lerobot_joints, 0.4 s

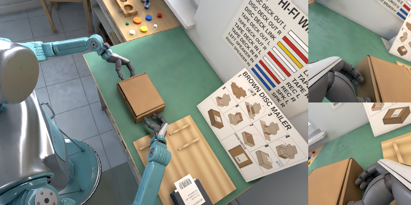R joints 46 42 -49 102 71 -41 73, 533 -70 832, -15 91 -39, 92 -2 -40, 39, tips 14 19 124, 21 73 125, 4 74 125. L joints 25 39 -15 104 75 -57 56, 524 169 832, -7 -92 -39, -91 -9 40, 36, tips 13 -22 124, 21 -72 125, 4 -74 125. Torso joints 221. Base. Camera 287 -311 1660, 32 33 -89, 87 -46 14
{"right_j1.pos": 46.3, "right_j2.pos": 42.1, "right_j3.pos": -49.1, "right_j4.pos": 102.1, "right_j5.pos": 71.5, "right_j6.pos": -40.8, "right_j7.pos": 72.7, "right_grip.pos": 41, "right_thumb_x.pos": 13.7, "right_thumb_y.pos": 19.4, "right_thumb_z.pos": 124.0, "right_index_x.pos": 20.5, "right_index_y.pos": 72.9, "right_index_z.pos": 124.9, "right_middle_x.pos": 4.1, "right_middle_y.pos": 73.8, "right_middle_z.pos": 125.2, "left_j1.pos": 24.6, "left_j2.pos": 38.9, "left_j3.pos": -14.9, "left_j4.pos": 103.9, "left_j5.pos": 75.2, "left_j6.pos": -56.6, "left_j7.pos": 56.1, "left_grip.pos": 37, "left_thumb_x.pos": 13.1, "left_thumb_y.pos": -22.2, "left_thumb_z.pos": 123.6, "left_index_x.pos": 20.7, "left_index_y.pos": -71.8, "left_index_z.pos": 124.9, "left_middle_x.pos": 4.4, "left_middle_y.pos": -73.6, "left_middle_z.pos": 124.9, "t1.pos": 220.7, "forward.pos": 0.0, "left.pos": 0.0, "turn_left.pos": 0.0}

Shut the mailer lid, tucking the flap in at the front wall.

{"right_j1.pos": 49.1, "right_j2.pos": 41.3, "right_j3.pos": -49.0, "right_j4.pos": 102.0, "right_j5.pos": 74.0, "right_j6.pos": -46.6, "right_j7.pos": 77.3, "right_grip.pos": 41, "right_thumb_x.pos": 16.7, "right_thumb_y.pos": 20.4, "right_thumb_z.pos": 125.0, "right_index_x.pos": 20.8, "right_index_y.pos": 73.5, "right_index_z.pos": 125.1, "right_middle_x.pos": 4.1, "right_middle_y.pos": 74.0, "right_middle_z.pos": 125.2, "left_j1.pos": 28.2, "left_j2.pos": 39.4, "left_j3.pos": -16.3, "left_j4.pos": 104.5, "left_j5.pos": 75.3, "left_j6.pos": -61.9, "left_j7.pos": 63.5, "left_grip.pos": 45, "left_thumb_x.pos": 17.3, "left_thumb_y.pos": -16.0, "left_thumb_z.pos": 124.5, "left_index_x.pos": 21.7, "left_index_y.pos": -75.4, "left_index_z.pos": 125.7, "left_middle_x.pos": 4.4, "left_middle_y.pos": -74.1, "left_middle_z.pos": 124.7, "t1.pos": 220.6, "forward.pos": 0.1, "left.pos": -0.1, "turn_left.pos": 0.0}
